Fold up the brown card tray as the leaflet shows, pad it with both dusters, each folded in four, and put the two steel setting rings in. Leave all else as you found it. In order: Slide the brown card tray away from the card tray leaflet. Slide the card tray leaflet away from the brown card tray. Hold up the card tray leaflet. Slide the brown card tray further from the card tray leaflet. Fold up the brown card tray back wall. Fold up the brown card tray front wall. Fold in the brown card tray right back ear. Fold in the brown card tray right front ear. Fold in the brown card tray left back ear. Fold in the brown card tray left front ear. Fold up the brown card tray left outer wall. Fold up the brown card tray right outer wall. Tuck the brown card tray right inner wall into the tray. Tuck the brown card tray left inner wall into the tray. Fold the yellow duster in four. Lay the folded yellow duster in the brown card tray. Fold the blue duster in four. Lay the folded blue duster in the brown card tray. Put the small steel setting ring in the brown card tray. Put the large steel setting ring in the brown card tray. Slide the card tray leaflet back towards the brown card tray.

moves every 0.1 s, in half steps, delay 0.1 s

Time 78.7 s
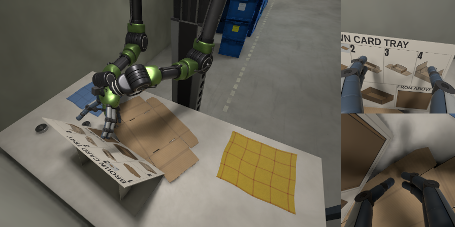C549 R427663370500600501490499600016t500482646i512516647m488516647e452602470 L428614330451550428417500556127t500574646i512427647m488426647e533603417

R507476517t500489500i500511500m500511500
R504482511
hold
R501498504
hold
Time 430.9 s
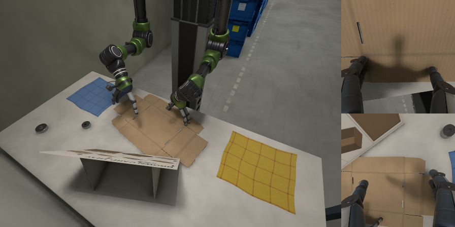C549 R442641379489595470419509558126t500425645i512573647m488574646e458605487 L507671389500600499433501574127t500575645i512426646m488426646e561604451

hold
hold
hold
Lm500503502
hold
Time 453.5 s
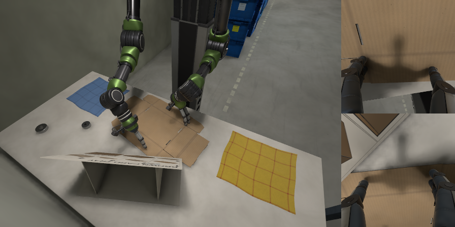C549 R452668351500600501424499565126t500425645i512573647m488574646e452590444 L507671389500600499433500574127t500575645i512426647m488426646e561604451

R502518499
R501514502
R501512502
R499518504
R501520502m500499501 Lm500503502
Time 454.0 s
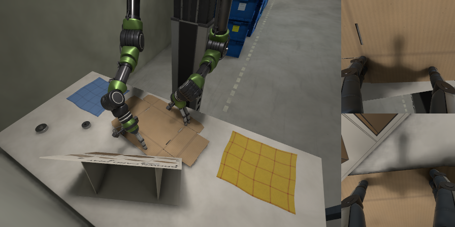C549 R452670350500600500424500565126t500425645i512575646m488575646e452590443 L507671389500600499433501574127t500575646i512426647m488426646e561603451

hold
Rm500498501
hold
Rt500499501 Lm500503501
Ri500498501m500497502
R499518504t500499500m500496502 L503508503
L505498503
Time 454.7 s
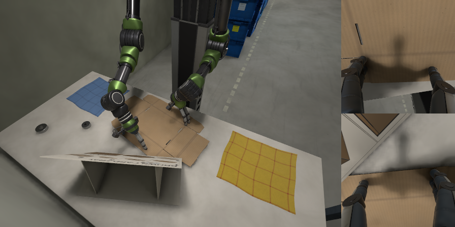C549 R452670350500600500424500565126t500425647i512575646m488576646e451589443 L507671390500600499433501574127t500575646i512426647m488426647e561604451

Ri500498501 L505484503
L506470500t500497501
Ri500497501m500495502 L505458496500500500500t500500501i500500501m500500499
Rt500498499 L505450490496494501500t500503499i500499500m500498499
L505446484492488502500i500499499
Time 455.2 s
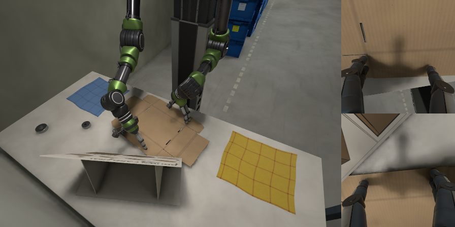C549 R452669350500600500424500565126t500425646i512575646m488575646e451589443 L509666390500600499433501574127t500573647i512427647m488428647e562603452

Rm500495502 L507442470489484504500
Rm500494502 L510438457489484504500t500501499
L511434442489484504500
L510430432489484504500
Ri500498501 L509428422487482504500
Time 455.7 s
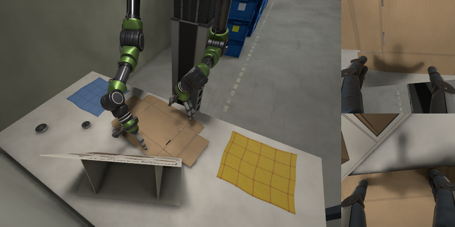C549 R452669350500600500424499565126t500424645i512574646m488575646e452589442 L511652381498600491425504566127t500575646i512426647m488426647e559603452

L506426414487482504500
Rm500494502 L505426408489482504500
Rt500500499 L501426405489484504500
L496426403489484504500
Rt500501500 L492426402487484504500
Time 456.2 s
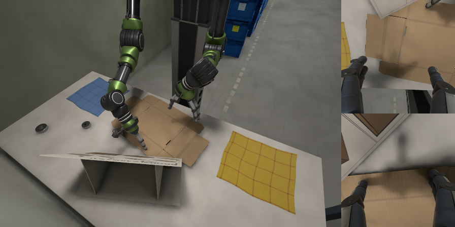C549 R452670350499600500424499565126t500424645i512574647m488574646e452589442 L512636362496598481417507555127t500575645i512426646m488426647e553606439

R501520508500500500500 L487428406487482504500
R501520508t500501501 L482430409487482504500
Rm500494503 L473434416487482504500
Rt500501501 L465438423489484504500
L456440426495486504500
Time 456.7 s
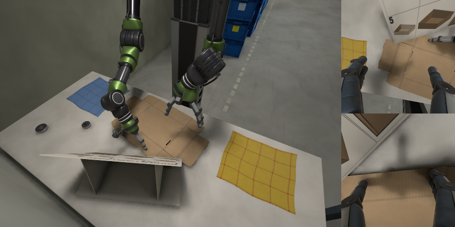C549 R452670350499600500424499565126t500424645i512574647m488575646e452589443 L509621342496596472410509543127t500575645i512426646m488426647e548605421

Rt500501501m500493503 L447440426501488502500
L438440423505488503500
L431440421505488503500
Rt500502501i500499501 L426440419505488503500
Rm500493502 L424442419505490503500
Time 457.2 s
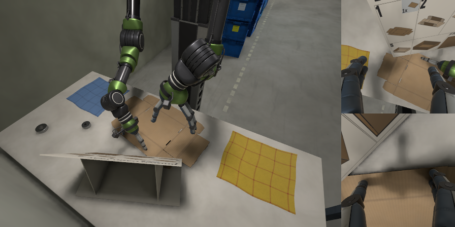C549 R452669350499600500424499565126t500424645i512574647m488574647e452589443 L496608324497596473406507534127t500575645i512426646m488426647e538599399

L424448419507490502500
L427456422507490502500
Ri500499500 L435466426506490505500
L443476432506490505500
Rt500503501 L454486433507490502500
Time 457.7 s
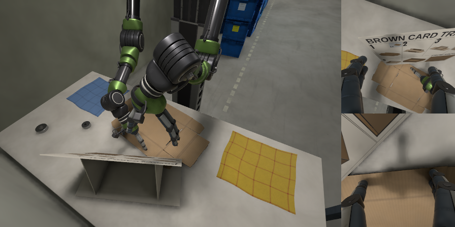C549 R452670349499600500424500565126t500424645i512574647m488574646e452590443 L481598307498598478404504527127t500575645i512426646m488426647e528587381

L466494431511492501500
L477500428510494499500
Rm500493503 L487504426511496501500
L494506428510496499500
Ri500499500 L498508434513496500500
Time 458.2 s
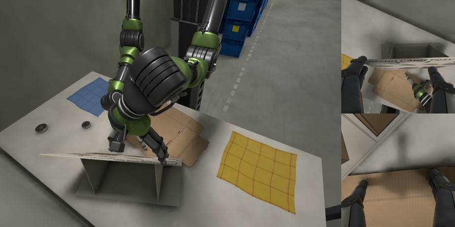C549 R452670349499600500424500565126t500424645i512574647m488574646e452590443 L475597291499599486402502522127t500575645i512426646m488426647e524574367

Rt500503502 L500508446513494500500
L502510460511494501500
L501516477506496500500
L501522489
Rt500504501 L499534496
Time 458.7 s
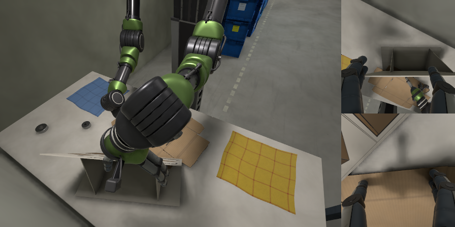C549 R452669349499600500424500565126t500424646i512574646m488574647e452590443 L475600282499600494402500519127t500575645i512426646m488426647e523565360

L499544498
L497554499
Rm500492503 L497554499
Ri500500501 L498540501
Rt500504502
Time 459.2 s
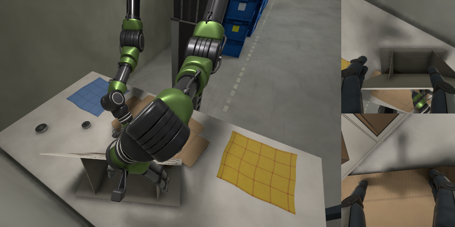C549 R452670349499600500424500565126t500425645i512574646m488575646e452590443 L475610281499600495402500518127t500575645i512426646m488426647e524566361

hold
Ri500499500
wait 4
Rt500505502m500492503
hold
hold
hold
Rm500491503
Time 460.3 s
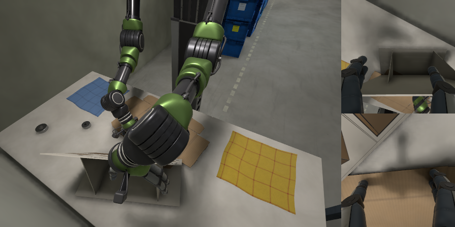C549 R452670349499600500424500565126t500425645i512574646m488574646e452590443 L475612281499600494402500519127t500575645i512426646m488426647e524566361

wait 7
Rt500505502
hold
Ri500499501
hold
hold
hold
Ri500498500m500491503
hold
hold
hold
hold
hold
Rt500506502
hold
hold
Ri500498501
hold
Rm500490504
Rt500506503
hold
hold
hold
Ri500498501
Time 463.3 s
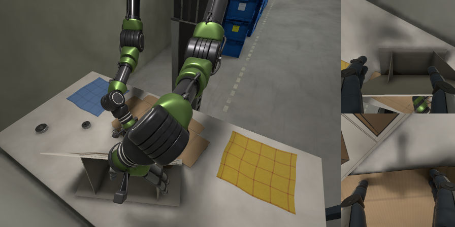C549 R452670349499600500424500565126t500425646i512574647m488574647e452590443 L475612281499600494402500519127t500575645i512426646m488426647e524566361

hold
hold
hold
Ri500498501
hold
hold
hold
hold
hold
Rm500491503
hold
hold
Rt500506502
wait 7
Rm500490503
hold
hold
hold
Rm500491503
hold
hold
Rt500506503
hold
hold
hold
hold
hold
Rt500506502
L499500504
R501520510 L502500512
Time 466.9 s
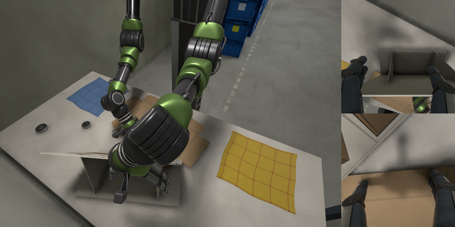C549 R452670349500600500424500565126t500425646i512574647m488574646e452590443 L475612281499600494402500519127t500575645i512426646m488426647e524566361

R501522510 L502500520
R499524511 L502500527
R499526511 L502498527
R499528511m500491504 L502500525
L500500521
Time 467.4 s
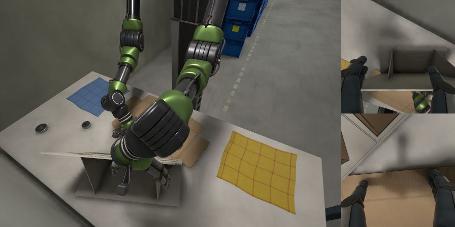C549 R452670349500600500424500565126t500425645i512574647m488574646e452589443 L476612285499600494402500519127t500575645i512426646m488426647e525571365

R499530511m500490504 L499502517
L500500515
L500498515
Ri500497501m500489504 L500498515
Rt500505502 L501498516
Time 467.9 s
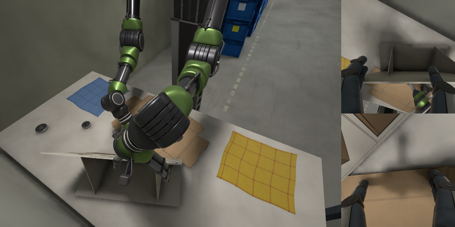C549 R452670349500600500424500565126t500425646i512575646m488575646e452589442 L476611288499600494402500518127t500575645i512426646m488426647e525574367

Ri500496501 L500496519
R498528513m500488504 L500494519
L498490520t500501500
Rt500504502i500495502m500487504 L498490520
L496488520t500502499
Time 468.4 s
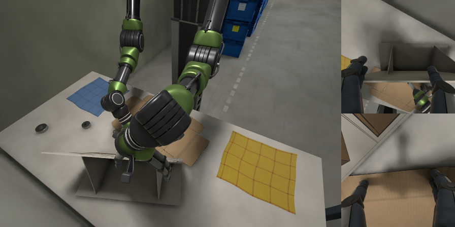C549 R452670349500600500423500564126t500426646i512575646m488576646e452590443 L477611290499600494402500518127t500573646i512426646m488426647e526575368

Ri500495502m500487504 Lt500503499
Rm500487504
Ri500495502 Lt500504498
hold
Lt500504498
Rm500487505
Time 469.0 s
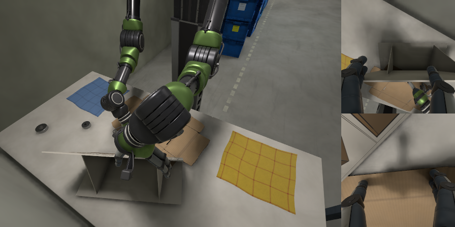C549 R452670350501600500423501564126t500424645i512574646m488574646e451590443 L477610290500600494402501517127t500574646i512426646m488426646e525575369

Lt500505497
hold
Ri500495502 Lt500505497
Lt500506498
Rt500506502
hold
Rm500486504 Lt500505498m500501500
Ri500495503
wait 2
Lt500503498
Ri500494502m500486505 Lm500499500
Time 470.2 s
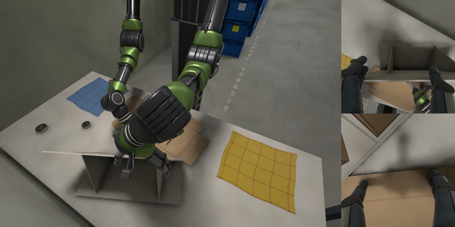C549 R452670350500600500423500564126t500425645i512575647m488574647e452590443 L477610291499600494402500517127t500575645i512426646m488426647e525576369

hold
Rt500505503
Ri500494502
hold
Rm500487504
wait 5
Rt500505501i500494501
hold
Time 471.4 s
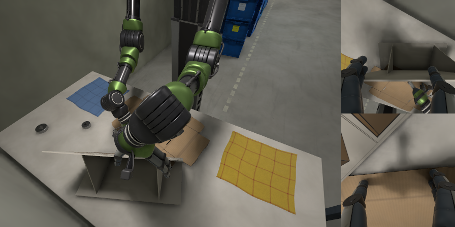C549 R452670350501600500423501564126t500425646i512574647m488574647e451590443 L477610291499600494402500517127t500575645i512426646m488426647e526576369

L494498506
Rm500487504 L490500495500500500500
Rt500505502 L485500486
Ri500495502 L483500478500498500500
L478502476t500501500
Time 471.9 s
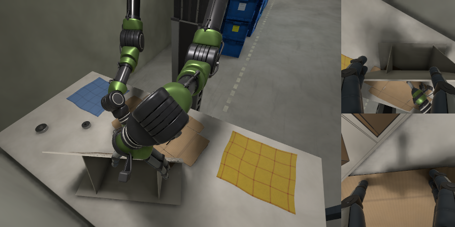C549 R452670350499600500423499564126t500425645i512573646m488574647e452589442 L475610289499600495401500517127t500579644i512426646m488426647e524573367

Ri500496502 L474504477500498500500t500497501
Rt500506503 L463504482t500496502
L453502492
Ri500496502 L443500499
L435502506
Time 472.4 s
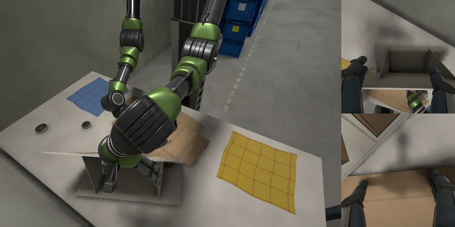C549 R452670350499600500423500564126t500425645i512573647m488574647e452589442 L467610285500600495401500516127t500575645i512426646m488426647e520567363

Ri500497502 L433502508
Rm500488504 L435502512
L443500514
L452502515
L464500513
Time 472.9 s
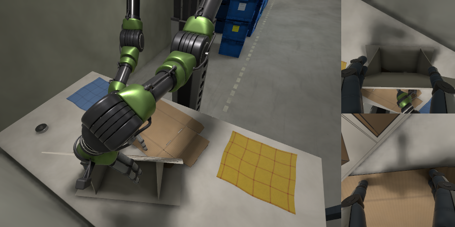C549 R452670349499600500423499564126t500425645i512573647m488573647e452589442 L454611288500600495401501516127t500575646i512426646m488426647e513562363

Ri500497501m500489504 L473500515
Rt500506503 L482500516
Ri500498501 L488502516
L493502517
L495500516
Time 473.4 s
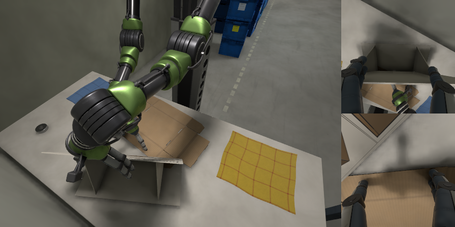C549 R452670349499600500424500564126t500425646i512573647m488573647e452589442 L450611291500600494401500516127t500575646i512426646m488426647e511563364

R499530511t500506502i500498500m500489504 L495500516
R499532511 L497500516
R499534511m500489504 L497500518
R500536513 L496500522
Rm500488504 L498500526
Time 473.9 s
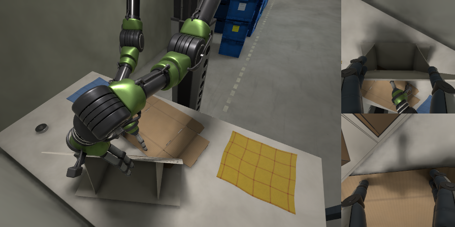C549 R452670349500600500424500564126t500426646i512575646m488575646e452589442 L450610292499600494401500517127t500575646i512426646m488425646e511565366

R498536513m500487504 L499500530
Rt500504501i500496502 L500498532
Rm500485505 L500498534t500501499m500502500
Rt500503501i500494503 L500498532
Rt500502501i500493503m500483505 Lt500502499m500502501
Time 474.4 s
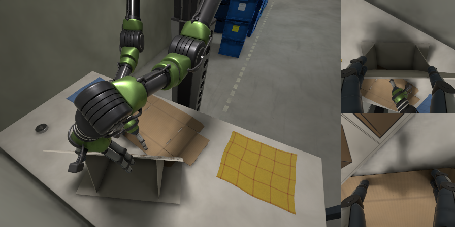C549 R452671350501600500423501564126t500427646i512578645m488577645e451590443 L450609295499600494401500517127t500574646i512426646m488426646e512568368

Ri500492504m500483506
Ri500491504m500482506
Rt500502501i500490504m500481506
Ri500489504 Lt500503499
Rt500502502m500480507
Rt500502502i500488504
Rm500480507
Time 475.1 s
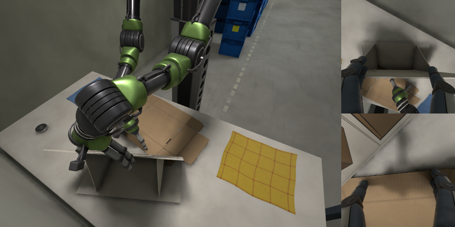C549 R452671350501600500423500564126t500425646i512577646m488576646e451590443 L450609295499600494401500517127t500575646i512426646m488426647e512568368

Rt500502501i500488504m500479506
Rt500502501i500488504
Rm500479506
Ri500488504m500479506 L496504520
hold
Ri500487504
Rm500478506
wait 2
Rt500503500
Rm500478506
Ri500487505 Lt500503498
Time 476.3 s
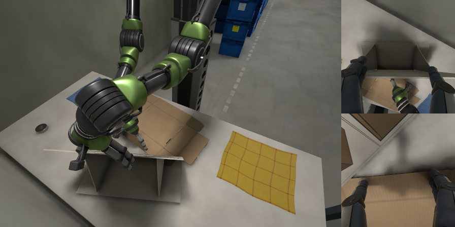C549 R452671350500600500423500564126t500424645i512574646m488575646e452589443 L450609295499600494401500517127t500575646i512426646m488426647e512568368

hold
Rt500503502
Rt500504502m500478506
Lm500502501
Rt500504502 Lt500504499
Rt500504503
hold
R500536506m500478506 L496504520
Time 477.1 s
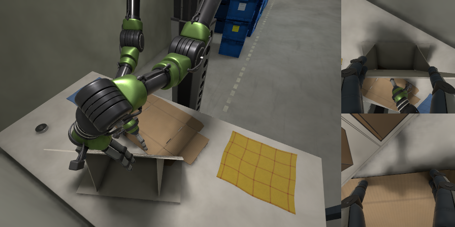C549 R452670350500600500423499564126t500424645i512575647m488574646e452589443 L450609295499600494401500517127t500575646i512426646m488426647e512568369

Ri500486504 L496504522
R499538504 L498504526m500503500
R499540503 L496504528
Rm500477507 L497502530
R499500503500500500500t500504501 L499500503500500500500
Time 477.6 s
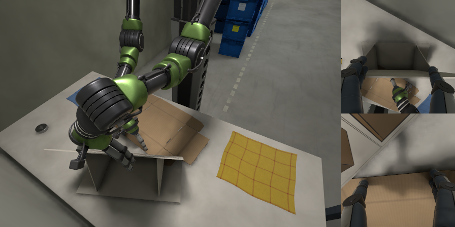C549 R452670349500600500423500564126t500425646i512574646m488574646e451589442 L450609296499600493401500517127t500576646i512426646m488427647e512569369

Lm500500501
Lt500502499
R501506504i500495502m500485503 Lt500500499
Rt500501500i500504499m500488502 L501498502m500499500
Rt500501500i500508498m500490502 Lt500499500
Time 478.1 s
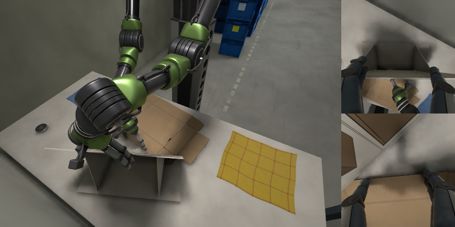C549 R451669349500600501423499564119t500428647i512562650m488565650e452589442 L450609296499600494401500517127t500577644i512426646m488427647e512569369

Rt500499500i500510497m500493502
Rm500495501 Lt500499501
Rt500498499i500505498m500497500 L501500502t500499501
Rm500499500 Lt500499501
Rt500498499m500501500 Lm500500499
